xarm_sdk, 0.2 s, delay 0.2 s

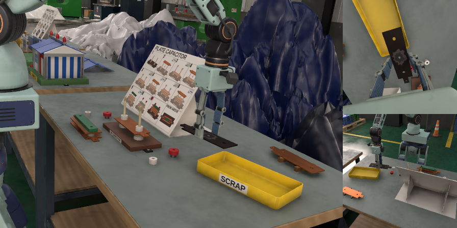R 556 -127 115, 0 0 -100, -99 -17 0, 55. Base. Camera -79 -934 457, 51 81 -29, 86 -51 9
arm.set_servo_cartesian([555.8, -126.9, 115.0, 179.9, 0.1, -80.5])
arm.set_gripper_position(340)
base.move(0.0, 0.0, 0.0)

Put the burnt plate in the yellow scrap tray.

arm.set_servo_cartesian([586.2, -216.1, 88.4, 180.2, -0.3, -77.6])
arm.set_gripper_position(281)
base.move(-0.1, 0.1, 0.0)
